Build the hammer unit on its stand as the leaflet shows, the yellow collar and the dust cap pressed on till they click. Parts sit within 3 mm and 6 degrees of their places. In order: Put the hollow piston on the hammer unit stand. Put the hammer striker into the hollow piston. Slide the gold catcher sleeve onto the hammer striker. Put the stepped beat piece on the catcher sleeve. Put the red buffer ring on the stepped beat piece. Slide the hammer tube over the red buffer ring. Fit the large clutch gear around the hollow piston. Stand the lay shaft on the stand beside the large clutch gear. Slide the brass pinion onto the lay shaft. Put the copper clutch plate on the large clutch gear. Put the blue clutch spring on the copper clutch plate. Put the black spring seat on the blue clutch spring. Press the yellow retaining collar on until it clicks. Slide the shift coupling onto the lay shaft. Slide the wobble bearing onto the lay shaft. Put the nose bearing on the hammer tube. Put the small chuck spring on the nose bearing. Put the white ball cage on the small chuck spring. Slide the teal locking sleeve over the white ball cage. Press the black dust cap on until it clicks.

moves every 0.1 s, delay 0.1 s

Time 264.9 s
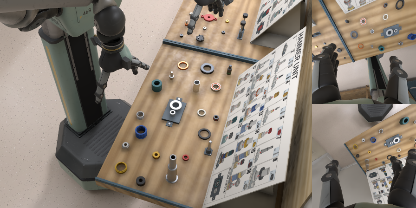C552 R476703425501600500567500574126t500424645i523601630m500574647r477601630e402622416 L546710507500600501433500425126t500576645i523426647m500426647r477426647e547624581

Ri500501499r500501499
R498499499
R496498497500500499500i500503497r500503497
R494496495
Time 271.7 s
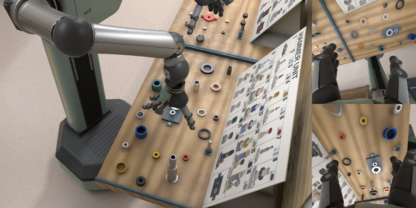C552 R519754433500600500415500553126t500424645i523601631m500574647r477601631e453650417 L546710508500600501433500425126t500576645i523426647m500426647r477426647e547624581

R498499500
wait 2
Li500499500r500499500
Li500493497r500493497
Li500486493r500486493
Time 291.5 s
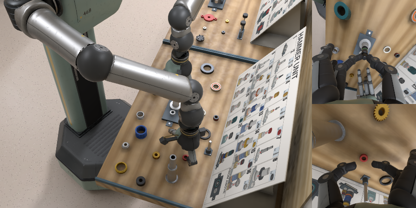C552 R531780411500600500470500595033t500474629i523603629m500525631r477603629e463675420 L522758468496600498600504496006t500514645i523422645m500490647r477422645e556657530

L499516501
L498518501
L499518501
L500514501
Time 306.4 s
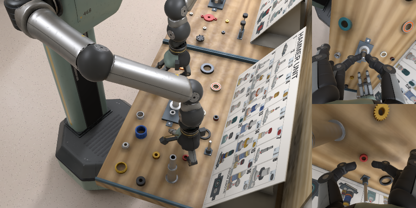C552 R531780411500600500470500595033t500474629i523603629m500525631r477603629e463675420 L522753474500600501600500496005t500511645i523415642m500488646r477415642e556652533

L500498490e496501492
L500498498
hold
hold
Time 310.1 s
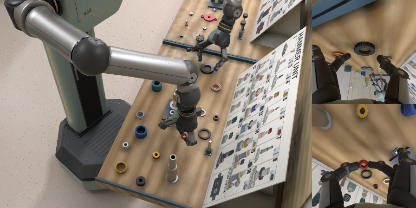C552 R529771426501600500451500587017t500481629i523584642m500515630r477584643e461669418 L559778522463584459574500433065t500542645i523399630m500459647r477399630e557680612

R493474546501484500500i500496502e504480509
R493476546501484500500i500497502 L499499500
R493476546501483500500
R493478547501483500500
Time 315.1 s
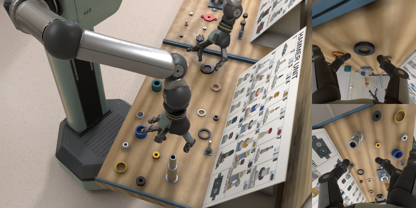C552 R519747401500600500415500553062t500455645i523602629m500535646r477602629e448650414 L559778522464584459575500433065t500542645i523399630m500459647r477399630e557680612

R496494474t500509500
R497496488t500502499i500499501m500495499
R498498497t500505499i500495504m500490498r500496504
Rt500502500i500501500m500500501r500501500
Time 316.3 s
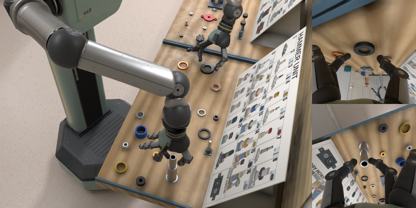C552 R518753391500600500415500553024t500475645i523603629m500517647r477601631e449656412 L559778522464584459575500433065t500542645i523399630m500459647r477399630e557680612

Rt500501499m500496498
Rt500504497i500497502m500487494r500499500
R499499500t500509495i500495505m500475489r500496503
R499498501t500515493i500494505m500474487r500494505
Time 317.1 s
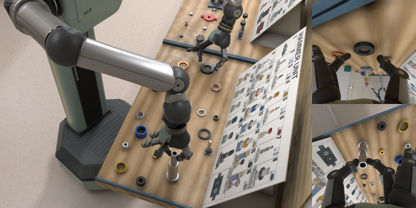C552 R518749394500600500415500553014t500480644i523594636m500512646r477592638e449654412 L559778522464584459575500433065t500542645i523399630m500459647r477399630e557680612

R502472540
R502473543i500495503m500475487r500495503
R501475544r500496502
R501476544
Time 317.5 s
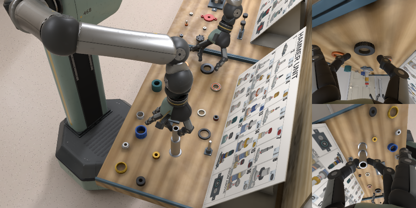C552 R520738412500600500415501553014t500481644i523587641m500513646r477587641e447647414 L559778522464584459575500433065t500542645i523399630m500459647r477399630e557680612

R502477545i500497502r500497502e507481516
R502478545i500497502r500496502e508478520
R502480545e509483518
R502480547i500500499r500498501e510486517
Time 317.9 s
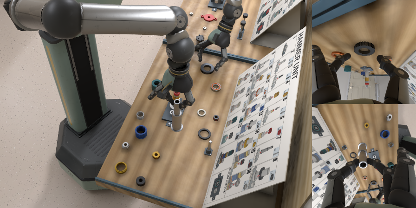C552 R521729431500600500415500553014t500481644i523584643m500513646r477583643e449639420 L559778522464584459575500433065t500542645i523399630m500459647r477399630e557680612

R502482546i500501499r500498501e510483521
R502484546i500500499r500498501e511484523
R502486547i500497502e512490521
R502489545e513495519
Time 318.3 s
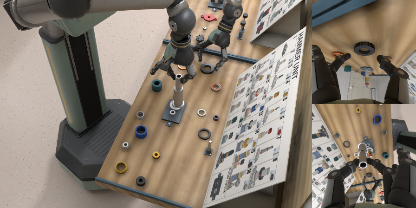C552 R523722452500600500415500553014t500481644i523583643m500513646r477581644e452631429 L559778522464584459575500433065t500542645i523399630m500459647r477399630e557680612

R501492536i500496502r500499500
R500495525t500516494i500499500
R499498512
Ri500499500r500498501
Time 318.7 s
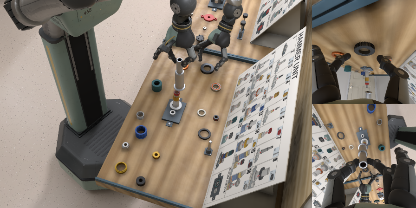C552 R524719466500600500415500553014t500481644i523580645m500513646r477579645e457630435 L559778522464584459575500433065t500542645i523399630m500459647r477399630e557680612

hold
hold
R498504501502500501500 L498504500
R498510502503500503500 L498508499
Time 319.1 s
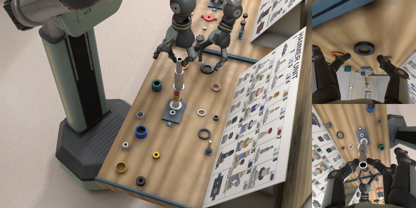C552 R524720467500600501415500553014t500481644i523579645m500513646r477577645e457630435 L559778522464584459575500433065t500542645i523399630m500459647r477399630e557680612

R499516501 L498510498
R499518500501500500500 L498509499
R498517500 L498506500
R497514500 L499502500
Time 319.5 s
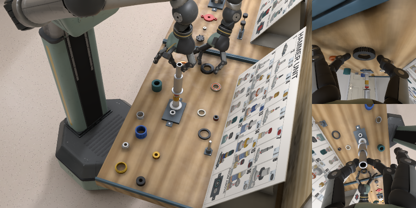C552 R524727467497600504415496553014t500481644i523579645m500513646r477577646e459634434 L558783521463584459575500433065t500542645i523399630m500459647r477399630e558681610

R498515501
R498517500
R499519500
R499518500 L499500500
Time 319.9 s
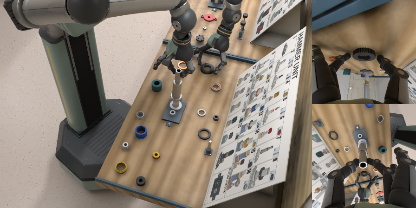C552 R524735467497600503415496553014t500481644i523579645m500513646r477577646e461639432 L558783521463584459575500433065t500542645i523399630m500459646r477399630e558681610

R498518500
R498518500
R498518500e507509502
R499514500
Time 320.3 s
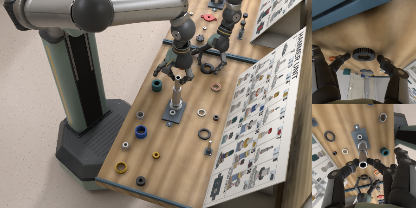C552 R524744467497600504415496553014t500481644i523579645m500513646r477577646e464644431 L558783521463584459575500433065t500542645i523399630m500459646r477399630e558681610

R498508501
Lm500501501
hold
hold
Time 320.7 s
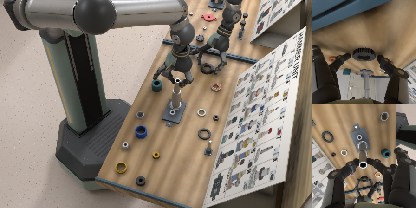C552 R524747467498600503415496553014t500481644i523579645m500513646r477577646e465646431 L558783521463584459575500433065t500542645i523399630m500459647r477399630e558681610

Rt500508497m500486494 L499501500t500497500i500499499m500503500r500499499
R499498500t500499500m500499500 L498502500t500493500m500507500
Rm500501500 Lt500490500m500510500
R499498498 Lt500488500m500512500
R495501488t500499500m500500499 Lt500492500m500512500
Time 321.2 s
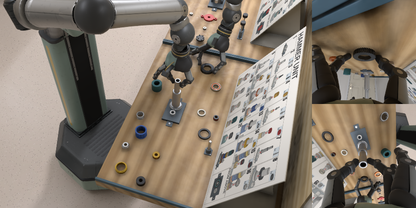C552 R524747467498600503415496553018t500479644i523579645m500515647r477577646e465646431 L558783522463584459575501433057t500537645i523399631m500462647r477399631e558681610

R491505475501500499500m500500499 L499502500t500502500m500512500
R488508462503500498500t500495500i500502499m500504500r500502499 Lt500495499i500499499m500509499r500499499
R488510452503500497500t500493500i500512493m500510500r500513493 L499500499t500489497i500502501m500517496r500502501
R494511448503500497500i500514492r500514492 L497492496500499499500t500482496i500505504m500523494r500505504
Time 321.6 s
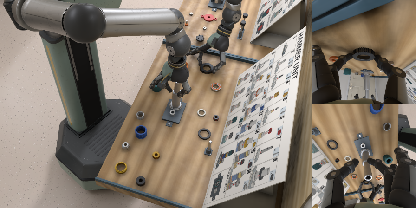C552 R520750455500600506415497553022t500477644i523580644m500517646r477578645e459647424 L558783522463584459575501433052t500535645i523400632m500465647r477400631e558681610

R501511448504500497500t500497500i500514492m500506500r500514492 L494480492500497499500i500506505r500506505
R511510451504500497500t500500501i500511492r500513491 L488468484499494500500t500482496i500505504m500524494r500505504
R521510455503500496500i500510492r500511492e504512498 L481460476499491500500t500483496i500504502r500504502
R531511461503501496500r500508494 L478458471500489500500i500503502r500503502
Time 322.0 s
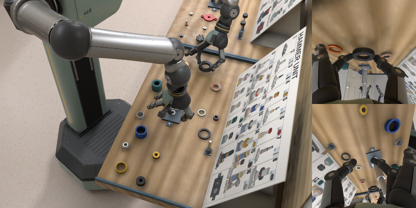C552 R524755432504599512415497553034t500473645i523596634m500524646r477596635e451652415 L555774516466584457579500438049t500533645i523408638m500466647r477408638e557680612

R539511468503501496500i500505496 L477460469500488500500
R544512474503500497500 L476462468500488500500i500505503r500505503
R544512481502500497500r500502498 L476464467500488501500
R537509488501500497500 L475465465499487501500e511484477
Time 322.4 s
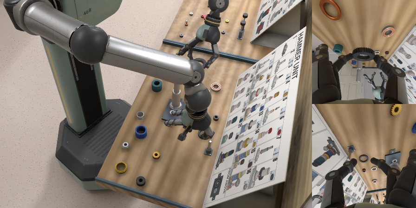C552 R541760419508598517415498553033t500473645i523602629m500524646r477601631e461660421 L545757503475584452589500454049t500533645i523412641m500466647r477412641e557677611

R526506494 L473467465499486500500i500503502r500503502
R513502498500501498500 L471470463500486500500
L470473462500485501500
L470478460499485501500
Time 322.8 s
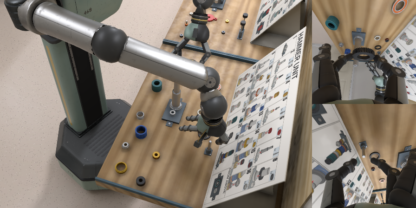C552 R552762416511598518415500553033t500473645i523602629m500524646r477601631e472669431 L534744487486584448596500473049t500533645i523416643m500466647r477416643e563670598

R498499500 L470483460499485500500i500499499r500499499e507478437
L475490468500487500500e503481443
L482496478500491501500e499489458
L490498489499495501500i500502501r500502501
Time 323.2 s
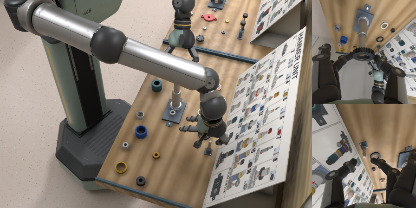C552 R551762416511598518415500553033t500473645i523602629m500524646r477601631e472669430 L523738471496584446600500493049t500533645i523416643m500466647r477416643e566661573

hold
L499499501
hold
hold
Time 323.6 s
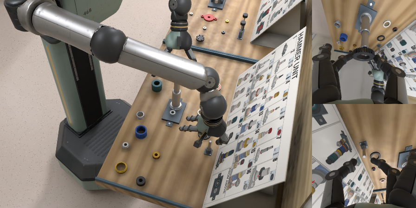C552 R552762416511598518415500553033t500473645i523602629m500524646r477601631e472669430 L522738470498583445600501496049t500533645i523417643m500466647r477417643e566659567

hold
R497499500
L499499500
hold
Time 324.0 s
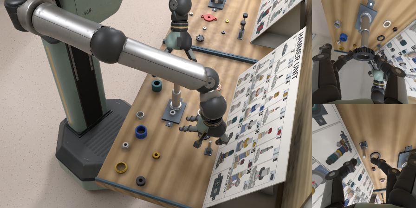C552 R551762416511598518415500553033t500473645i523602629m500524646r477601631e472669430 L522738469497583445600501496049t500533645i523418644m500466647r477418644e566660568

hold
L498499500
hold
R498501501t500504500m500498501r500502498 L499504500501500499500
R498504500t500506500m500496501 L500514501
R498505500 L500526501501500499500
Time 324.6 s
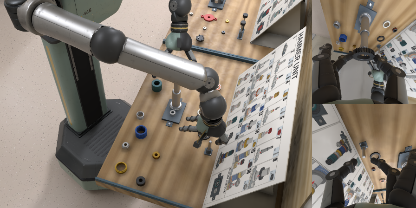C552 R551763416511598518415500553031t500475645i523602629m500524647r477600631e472669430 L522740469498584446600500496049t500533645i523418644m500466647r477418644e566660567

R498505500t500502499m500498499 L500534501
R498507501t500506498i500498502m500491497r500501499e504513504 L499533501
R498510501t500502500i500501500m500498500r500503498e505515504 L499524501
R498509501t500504499i500499501m500495499r500502498 L498517501
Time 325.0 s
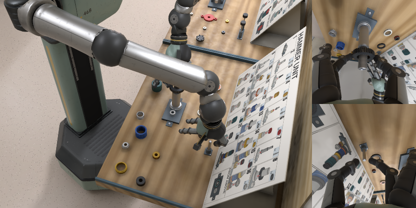C552 R551766416511598518415500553019t500480644i523602630m500517645r477600632e472672430 L523754470498584446600500496049t500533645i523418644m500466647r477418644e567669565

R497505500t500509497i500497503m500488496r500499500 L498515500
R497502500t500499501i500501499m500501501r500502498 L499518500e501511496
L499523501e501513497
R498500501i500502498m500508503 L499526501
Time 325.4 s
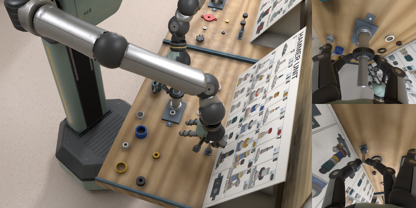C552 R551769416511598518415500553011t500484644i523601631m500513645r477601630e473674431 L523762469498584446600499496049t500533645i523418644m500466647r477418644e568674564

Ri500501499m500504501 L499526501
Rt500499500m500501500 L499524501
L499521501
L499515501
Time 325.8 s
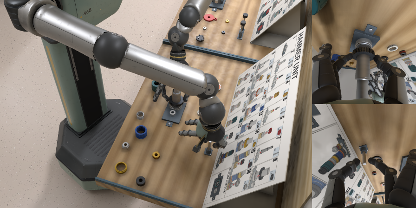C552 R551769416511598518415500553020t500480645i523602629m500518647r477603629e473674431 L522773469498584446600500496049t500533645i523418644m500466647r477418644e568682563

L499506501
hold
hold
hold
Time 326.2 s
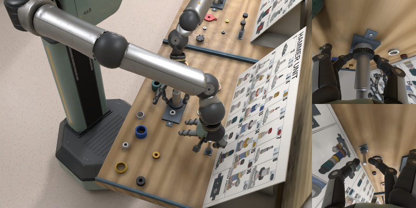C552 R551769416511598518416500553020t500480645i523602629m500518647r477603629e473674431 L522776469498584446600500496049t500533645i523418644m500466647r477418644e568685563

hold
hold
hold
hold
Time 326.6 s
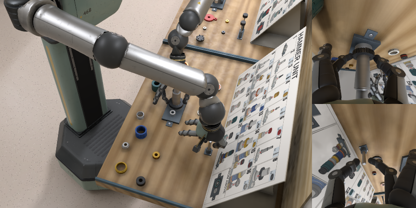C552 R551769416511598518415500553020t500480645i523602629m500518647r477603629e473674431 L522776469498584446600500496049t500533645i523418644m500466647r477418644e568685563

hold
hold
hold
hold
hold
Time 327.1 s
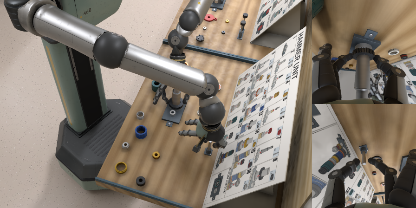C552 R551769416511598518415500553020t500480645i523602629m500518647r477603629e473674431 L522776469498584446600500496049t500533645i523418644m500466647r477418644e568685563

hold
hold
hold
hold
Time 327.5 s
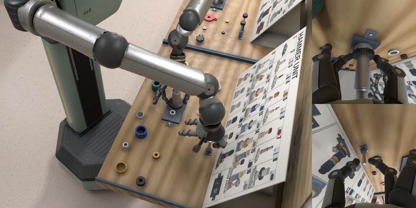C552 R551769416511598518415500553020t500480645i523602629m500518647r477603629e473674431 L522776469498584446600500496049t500533645i523418644m500466647r477418644e568685563

Lt500486497m500522495
Lt500498502i500495497m500509500r500495497
Lt500519505i500489493m500486504r500489493
Lt500534503i500487492m500467502r500487492
Lt500537498i500487491m500462498r500487491
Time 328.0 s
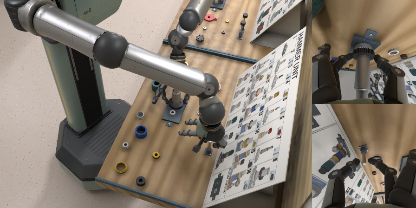C552 R551769416511598518415500553020t500480645i523602629m500518647r477603629e473674431 L522776470498584446600500496054t500536647i523414641m500464648r477413641e568685563

R498499500 Lt500528496i500490492r500490492
Lt500515496
Lt500508498i500496496r500496496
Lt500505498
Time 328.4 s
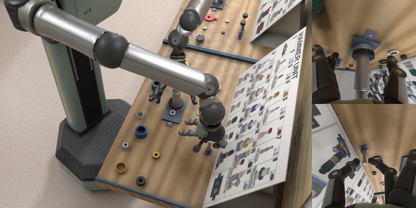C552 R551769416511598518415500553020t500480645i523602629m500518647r477603629e473674431 L523776470498584446600500496126t500572647i523401633m500427647r477401633e568685563

Rt500503500m500497500 L500497505501500499500t500499499m500503500
R498500501t500505500m500495500 L502493516505500499500t500494499m500507500
Rt500505500m500495500 L503490530509500500500t500491499m500510500e502480508
Rt500505500m500495500 L505490541512500500500t500490499m500510500
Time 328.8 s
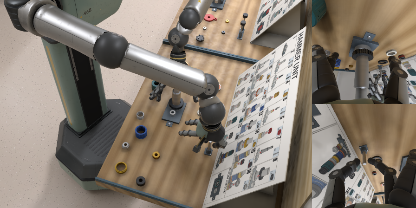C552 R551769416511598518415500553016t500482645i523602629m500516647r477603629e473674431 L523775473499586449600499496124t500572646i523402633m500430647r477402633e568683564

R497499500t500505500m500495500 L507492549515500500500t500491500m500510500
Rt500505500m500495500 L508496552516500500500t500492500m500510500
Rt500501499m500498499 L508502553516499499500t500493500m500511500
Rt500505498i500498501m500491496r500498502 L508507552516499499500t500494500m500511500e499490513
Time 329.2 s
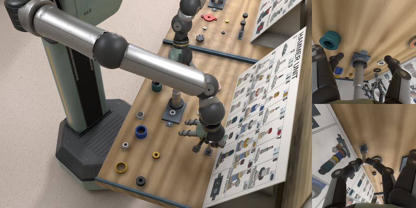C552 R551769416511598518416500553007t500487645i523602629m500512647r477603629e472675431 L527772493499594467600500496100t500561645i523402633m500443647r477402633e568675572

Rt500509495i500494505m500484492r500494505 L508511551516500500500t500493500m500511498
Rt500512494i500494505m500480490 L507514550516500500500t500493499m500511493
R498496500i500494505m500482491r500494505 L506515544514500499500t500492499m500512489
R498487500t500512495i500494505m500482491r500494505 L504513533511500499500t500492499m500505493
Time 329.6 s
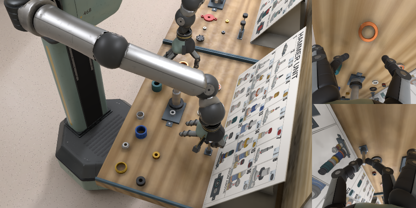C552 R551769416511598518415500553004t500488644i523598633m500510646r477598633e473675431 L530777516499599489600500496079t500554645i523402633m500457644r477402633e567673579

R498481500i500493505r500493505 L502509521507500499500t500491496m500503495
R498481500i500493504r500493505 L500503509t500491493
R496485503i500493504r500493504 L499500502501500500500t500491490
R491490510i500493504r500493504 Lt500494498m500504499
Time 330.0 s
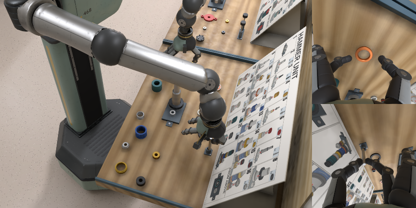C552 R551763416511598518416500554004t500488644i523590639m500510646r477591638e472671430 L532781526500600500600500496061t500544642i523402633m500464636r477402633e567674581

R483495519i500493504r500494504 Lt500501501m500500499
R476496528i500493504r500494503 Lt500499497m500499500
R471496536501499501500 Lt500498499m500503499
R469496539i500496502r500498501 Lt500500498m500499500
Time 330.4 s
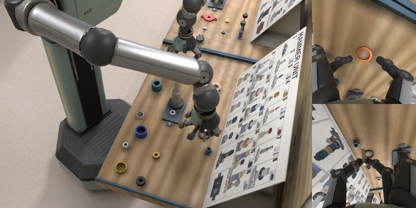C552 R545760424511598517416500554004t500488644i523582643m500510646r477584643e465665423 L532781526500600500600500496055t500539638i523402633m500465635r477402633e567674580

R469497539r500497501 Lt500500498
R469497539501500500500
R469497539 Lt500500498
R469497538e489496493 Lt500500499
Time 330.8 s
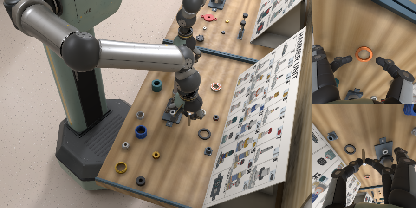C552 R533759441511598518415499553004t500488644i523579645m500510646r477579645e455662415 L532781526500600500600500496054t500537635i523402633m500465635r477402633e567674580

R473497533e493496496
R479498525501500501500e496500497
R486499516e499501499
hold
